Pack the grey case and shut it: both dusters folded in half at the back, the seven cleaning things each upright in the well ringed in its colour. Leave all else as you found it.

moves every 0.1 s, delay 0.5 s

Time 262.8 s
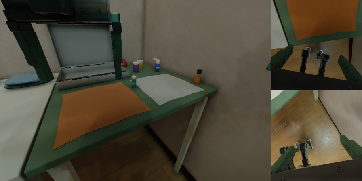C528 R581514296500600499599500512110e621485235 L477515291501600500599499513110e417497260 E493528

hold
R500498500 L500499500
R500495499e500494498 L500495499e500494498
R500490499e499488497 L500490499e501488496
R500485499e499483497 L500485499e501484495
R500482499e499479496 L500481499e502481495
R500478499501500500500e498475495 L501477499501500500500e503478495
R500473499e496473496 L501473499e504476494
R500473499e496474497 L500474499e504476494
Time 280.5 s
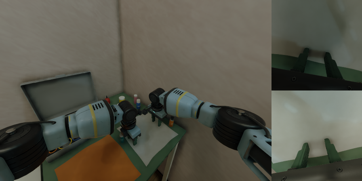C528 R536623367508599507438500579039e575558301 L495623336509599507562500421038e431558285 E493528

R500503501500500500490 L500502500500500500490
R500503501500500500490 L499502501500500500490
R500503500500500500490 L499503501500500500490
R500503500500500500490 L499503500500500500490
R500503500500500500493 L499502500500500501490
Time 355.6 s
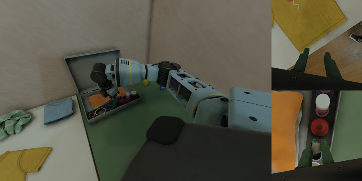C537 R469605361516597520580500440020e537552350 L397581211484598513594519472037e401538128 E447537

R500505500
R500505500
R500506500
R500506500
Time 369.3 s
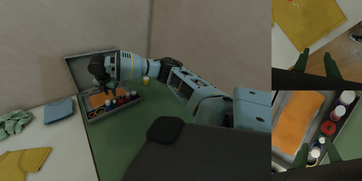C537 R467594364506596527597501474040e538548350 L397581211484598513594519472037e401538128 E447537

R534503540504495499504
R535503541504495499500
R534503540504495500504
R534502541504495500500
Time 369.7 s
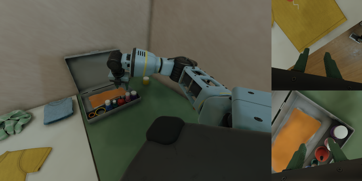C537 R482595381504595532598502483058e553548351 L397581211484598513594519472037e401538128 E447537

R534502540504495500504
R534502540504495499500
R534502540504495499503
R532502538503495499500
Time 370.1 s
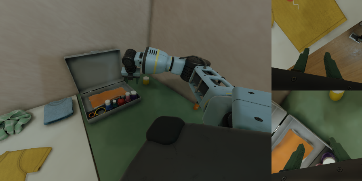C537 R497596399502593538600502490066e566547350 L397581211484598513594519472037e401538128 E447537

R529503534503495499500e507497497
R521502526503496500500
R514500516502498500500
R507500508
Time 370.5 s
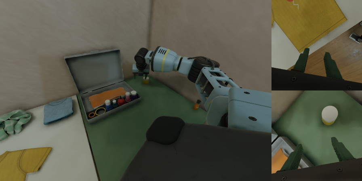C537 R512596417499590543600502498073e574548348 L397581211484598513594519472037e401538128 E447537

hold
hold
hold
R500506502
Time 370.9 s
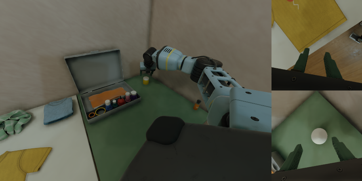C537 R524597430497589546600501505073e576547347 L397581211484598513594519472037e401538128 E447537

R500513505
R499521508
R499526510
R499523509501500500500
R499515506
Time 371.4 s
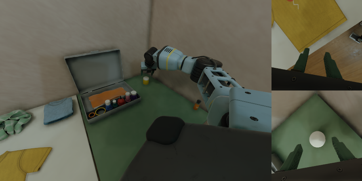C537 R525597431497588547600501505073e576547347 L397581211484598513594519472037e401538128 E447537

R500507503
hold
hold
hold
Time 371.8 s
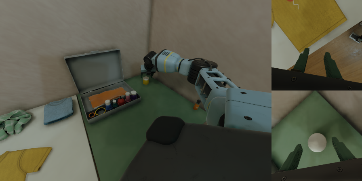C537 R525606434497589546600500505073e573550348 L397581211484598513594519472037e401538128 E447537

R500500500500500500460
R500500500500500500460
R500500500500500500460
R500500500500500500460
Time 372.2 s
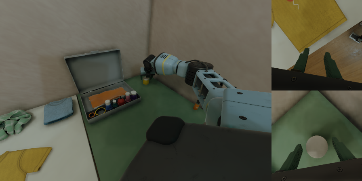C537 R524610436497588547600500505073e571551349 L397581211484598513594519472037e401538128 E447537

R500500500500500500490
R500500500500500500490
R500496500500500500490
R500490500
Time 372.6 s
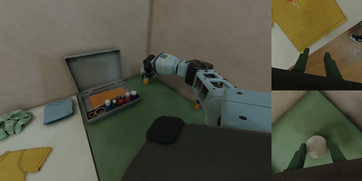C537 R525610436497588547600500505049e571551349 L397581211484598513594519472037e401538128 E447537

R500479500
R500468499
R494463492499502499500
R484467481499503499500
R475476471500503499500
R470486465500504500500e500494500
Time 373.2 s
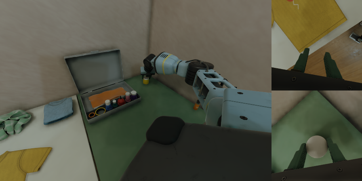C537 R525608436497588547600500505049e571551348 L397581211484598513594519472037e401538128 E447537

R466493461500505500500e496494501
R465496460500505500500
R465497459500505500500
R466495460500505500500
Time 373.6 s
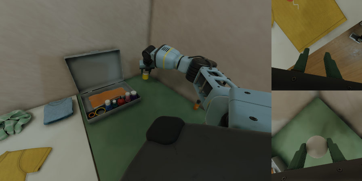C537 R521594432499588547600500503049e572547348 L397581211484598513594519472037e401538128 E447537

R466495460500504500500
R465496460499504500500
R465496460499505500500
R465496459500505500500e470497503
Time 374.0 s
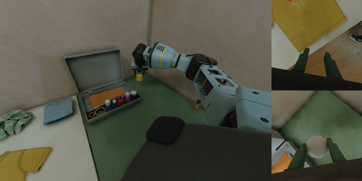C537 R507590416502588547600499496049e570545349 L397581211484598513594519472037e401538128 E447537

R466496460500504500500
R466495460500504500500
R466495460500505500500
R466496460500505500500
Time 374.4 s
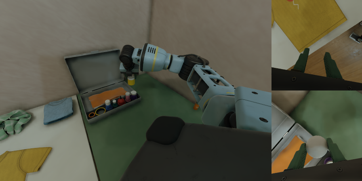C537 R492588398505588547599500490049e562546350 L397581211484598513594519472037e401538128 E447537

R465496460499504500500e460491494
R465495459500504500500e462482492
R466496460500504501500e460476489
R468501462500504500500e461474486
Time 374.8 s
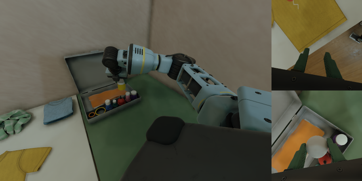C537 R477585381509588546598500483049e548545351 L397580211484598513594519472037e401538128 E447537

R474507470500504500500e469481487
R483519480e478498491
R492527490
R496527497500500501500
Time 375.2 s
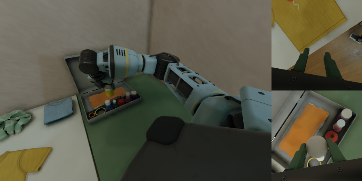C537 R462584363512588545597499476049e531542349 L397581211483598513594520472037e401538128 E447537

R499524499
R500518500
R500512500
hold
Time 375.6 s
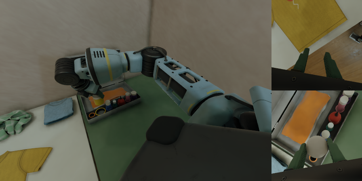C537 R451588350515588545596499471049e517536344 L397582211484598513594519472037e401538128 E447537

R500501500
hold
hold
R500501500
